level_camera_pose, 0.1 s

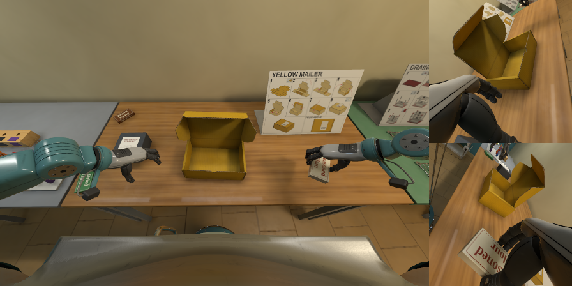R 379 469 235, 5 100 7, -88 1 47, 53, tips 15 8 125, 21 76 125, 4 76 126. L -241 460 210, 0 100 -1, -70 -1 -71, 85, tips 15 4 124, 21 -97 125, 5 -97 125. Base. Head 0 55. Camera 592, 0 82 58, 100 0 0
R595617309505600507412501547053t500500500i500500500m500500500 L440615303500600499430499429085t500500500i500500500m500500500 B500500500 E500500

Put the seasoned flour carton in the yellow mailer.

R582617309505600507419500559039t501513499i500491499m500495499 L440615303500600499430500429086
